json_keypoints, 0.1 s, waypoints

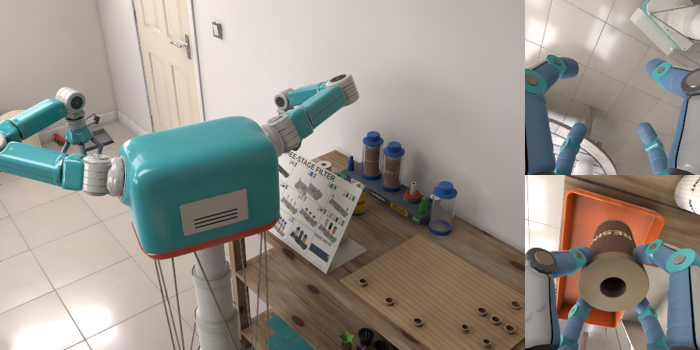R 424 -463 166, 0 0 -100, -96 28 0, 51, tips 0 -31 123, 33 0 123, 0 33 123, -32 0 123. L 355 294 346, 0 0 -100, -9 -100 0, 80, tips 0 46 123, 47 0 123, 0 -47 123, -46 0 123. Base. Camera -1408 338 1259, 80 -30 -52, -38 -92 -5
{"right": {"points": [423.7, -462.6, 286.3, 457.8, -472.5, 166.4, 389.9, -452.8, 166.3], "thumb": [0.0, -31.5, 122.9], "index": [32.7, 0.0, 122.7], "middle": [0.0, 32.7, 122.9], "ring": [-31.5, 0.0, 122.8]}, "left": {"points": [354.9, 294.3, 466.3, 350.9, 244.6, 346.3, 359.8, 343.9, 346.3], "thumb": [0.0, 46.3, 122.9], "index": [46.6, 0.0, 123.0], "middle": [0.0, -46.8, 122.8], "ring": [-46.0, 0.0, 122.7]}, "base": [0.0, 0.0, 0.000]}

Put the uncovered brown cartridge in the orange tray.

{"right": {"points": [423.7, -463.2, 278.0, 450.6, -471.0, 158.1, 397.1, -455.5, 158.0], "thumb": [0.0, -15.4, 116.8], "index": [11.7, 2.0, 114.7], "middle": [-2.0, 7.7, 112.9], "ring": [-7.5, 2.0, 112.8]}, "left": {"points": [354.9, 294.1, 465.7, 350.5, 245.4, 345.4, 360.4, 344.6, 346.1], "thumb": [0.0, 45.7, 122.9], "index": [47.0, 0.0, 123.0], "middle": [0.0, -47.1, 122.8], "ring": [-45.6, 0.0, 122.7]}}
